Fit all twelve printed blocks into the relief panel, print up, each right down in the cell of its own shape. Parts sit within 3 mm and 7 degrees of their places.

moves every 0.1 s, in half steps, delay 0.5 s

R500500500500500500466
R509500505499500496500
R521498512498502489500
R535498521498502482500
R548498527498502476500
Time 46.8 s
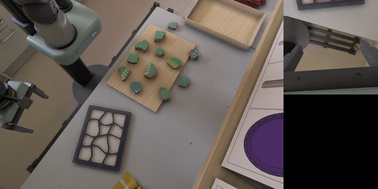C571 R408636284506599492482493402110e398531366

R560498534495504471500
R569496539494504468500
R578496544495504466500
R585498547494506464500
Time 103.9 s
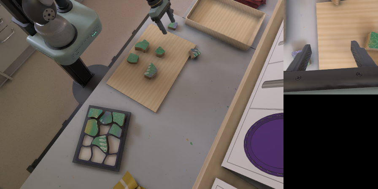C571 R533672408552580469450499413076e444557436

R502516505
hold
hold
hold
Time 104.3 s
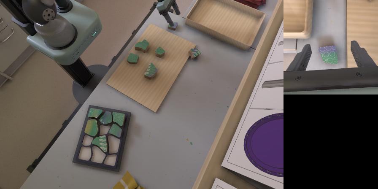C571 R541679421555579473456500410076e448565441

R508512496500500500487
R513524492
R511532493
R504532499
R499526502
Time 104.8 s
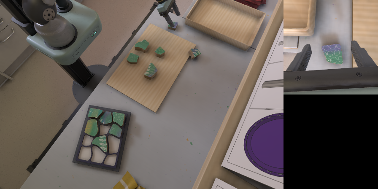C571 R541681422556579474457500410076e449567443

R499516502
hold
R500502500
hold
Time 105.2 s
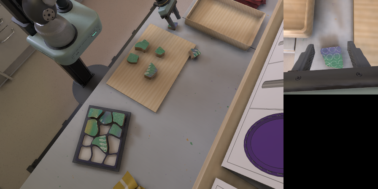C571 R543686421555579474457500410063e452573445

hold
R500500500500498500470
hold
hold
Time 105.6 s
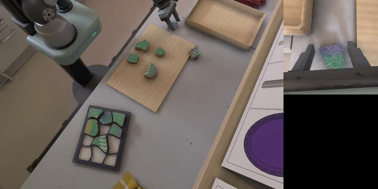C571 R543689421556579474457500410063e452575447

hold
R501496498
R499480497
R497460497
R491444482
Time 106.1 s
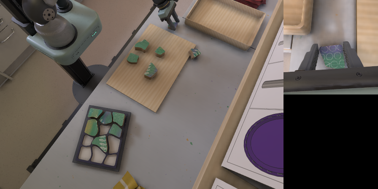C571 R543689421556579474458500409044e452575447

R484438461501500503500
R473448433502498507500
R464462415504498508500
R461478406504498508500
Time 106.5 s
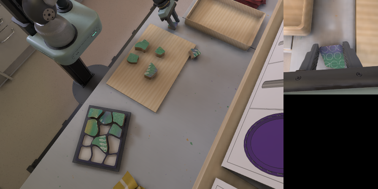C571 R543686421556579474458500409044e451571445

R458490403504496508500
R459498401504496508500
R459500401504496508500
R458500403502498507500
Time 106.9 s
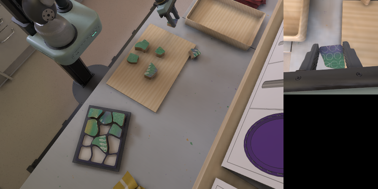C571 R538674410554581475459500409044e448557431

R457500400502498507500e507480432
R458500403502496507500e507480426
R459502401502496505500e506484428
R456502402502498505500
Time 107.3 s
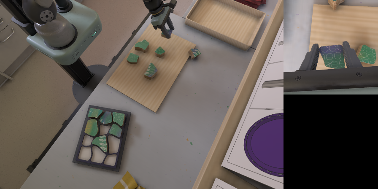C571 R529672388550584479461500408044e448550418

R457500400501498504500
R459500401501496503500
R458500403
R459500401500498500500e511506455
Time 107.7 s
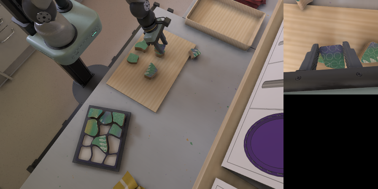C571 R520672366546587482464500407044e450546403

R458500403499496502500e513510456
R459500401500496500500
R457500400
R456500402499496497500
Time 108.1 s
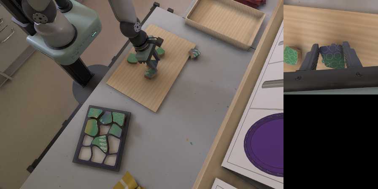C571 R510672344545588484466500406044e450545389

R459500401
R459500401499498497500e514524441
R459498401498496495500e513526439
R456498402498496493500e506528434
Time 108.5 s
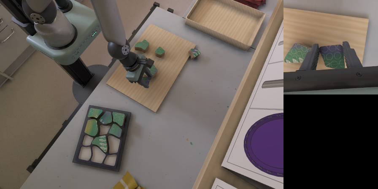C571 R500672322545588485468500405044e453548378

R456500402498498493500
R458500403498498495500
R459498401498496493500
R459500401498496493500
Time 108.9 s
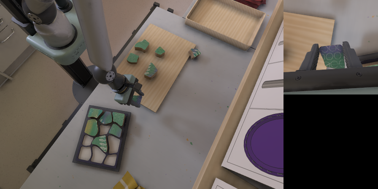C571 R491672301547587486471500404044e456552365

R456500402496498492500e490540426
R458504403496498492500e486544425
R459510405497498490500e478548422
R463520417498498493500e478550429
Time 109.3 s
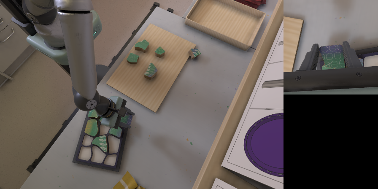C571 R481672279551585486473500404044e455559348

R471526437498498495500e482548443
R484530462
R493528483499500497500
R498516493
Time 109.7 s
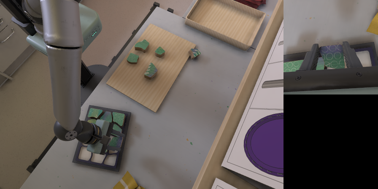C571 R472673257556581486476500403044e451569332

hold
hold
hold
R499510502
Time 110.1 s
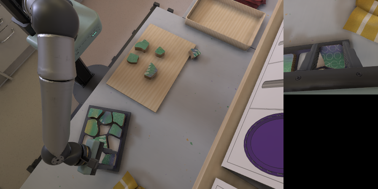C571 R466679245560579486477500403044e448577322

R497522501502498501500
R498524499
R500518500
R499514502
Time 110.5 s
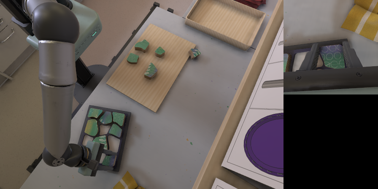C571 R466680245560579486477500403044e448578322

R500512500
hold
R500502500
hold
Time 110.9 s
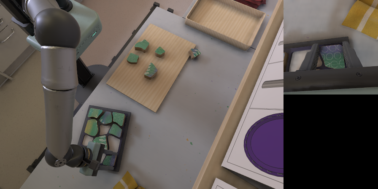C571 R466684245560579487478501402044e448580320

hold
R500502500500500500520
hold
hold
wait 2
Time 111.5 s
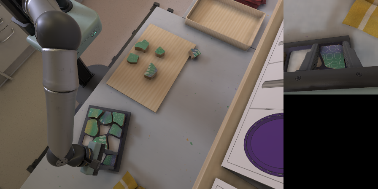C571 R466686245560579487478500402044e448581320

hold
R500480500
R501458503
R513444517
R528442535502498501500e512454544
R545456560504496501500e523456557
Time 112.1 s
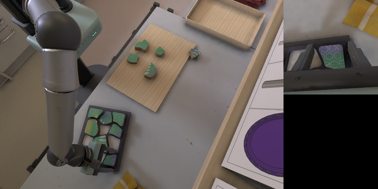C571 R466686245560579487478500402064e448581320

R558474577504494501500e525458562
R565490586504494501500e523464561
R565498586504496501500e521470560
R565500586504496501500e520474558
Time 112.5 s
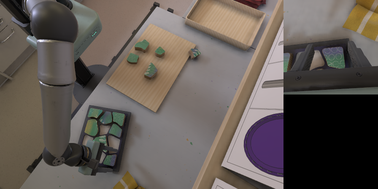C571 R468676247560579487478500402064e449573326

R564500588504494501500e518476557
R564500588503494503500e516478557
R565500586503494503500e514480556
R565500586504494501500e513484553
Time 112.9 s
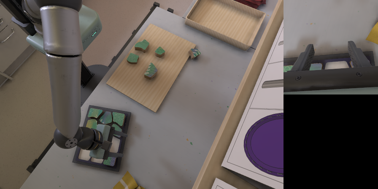C571 R481672264560580491482503402064e454565340

R564502588504494501500e511486553
R564500588504494501500e509486552
R564500588504496501500e509490552
R565500586504496501500
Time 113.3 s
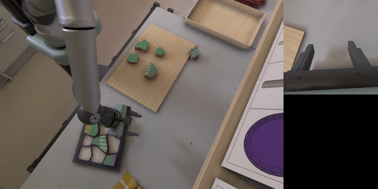C571 R495671284558581495485505401064e458560352

R565500586503494503500
R563500586503494503500
R565500586504494501500
R565498586504494501500e511502546
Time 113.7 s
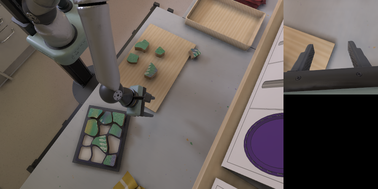C571 R510672303558582500490508401064e460557364

R564500588e513506549
R563500588502496501500e512506544
R563500586503494503500e513510541
R565500586503494503500e515514541
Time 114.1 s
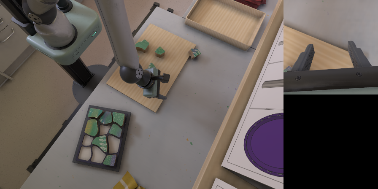C571 R524672323556583505493510401064e462556374

R565500586504494501500e515516541
R563500586504494501500
R561502585504496501500
R556506577502496501500
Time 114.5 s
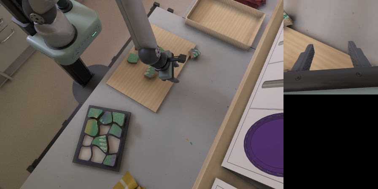C571 R539671342555583508497512401064e465557384

R546512563502496501500
R531518538
R515520518500498500500
R506512508
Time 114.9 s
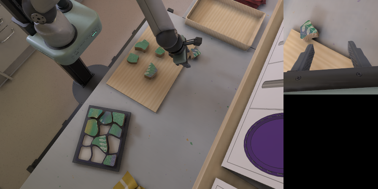C571 R553672361553584513501515401064e468561393

R501504503
hold
hold
R508512501499504497500
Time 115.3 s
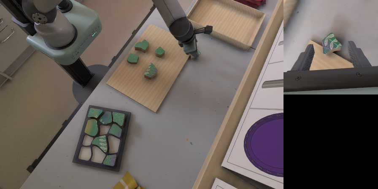C571 R562675372552584515503516401064e472566397

R513524500498506495500e511518504
R511532500e515520501
R503534499e514520496
R500528500
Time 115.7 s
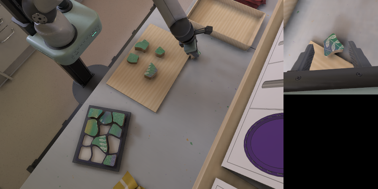C571 R562676373552584515504516401064e472567396

R500518500
R500506500
hold
R500500500
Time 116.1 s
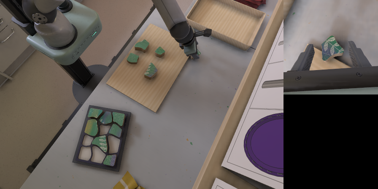C571 R564682373554583513501515401064e475571397

hold
R500500500500500500468
hold
hold
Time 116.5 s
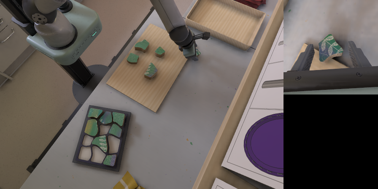C571 R564685373554583513501515401064e476572396

hold
hold
hold
R500480500
R497458497500502500500
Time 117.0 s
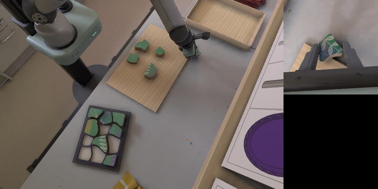C571 R564685373554583513501515401045e476572396

R483444483500510500500
R464444468500518500500
R447456452497528501500
R435472443497534501500e461456508
R430486439497536501500
R429496437497536503500
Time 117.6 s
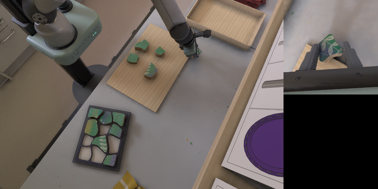C571 R563679373554583512500515401045e472567397

R431500436497538503500
R431500438499538502500
R428502439497536501500e483486505
R428502439497536501500e488490511
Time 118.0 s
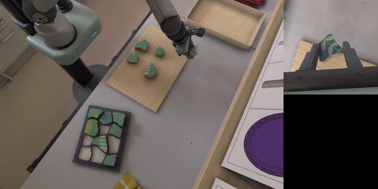C571 R551670362555583499478513403045e463557397

R430502439497538501500e492494512
R431500438497538501500e494496511
R430500439496536501500e496500511
R429500441496536501500e500502511
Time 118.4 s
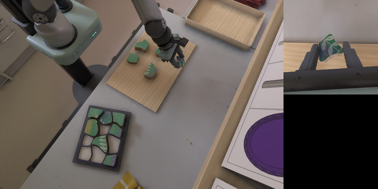C571 R535670347552584482451512414045e458552396

R428500439496538501500e504504508
R430500439496538501500e507506505
R429502441496536501500e509510503
R429500441495536502500e511510500
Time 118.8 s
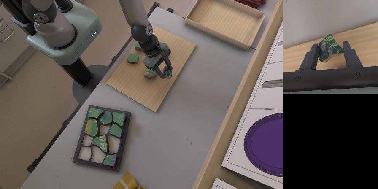C571 R520670334544584467429510431045e457551399

R432498440495536502500e512510496
R430500439494538500500e514512490
R429500441494536500500e515514486
R429500443493536502500e517512483
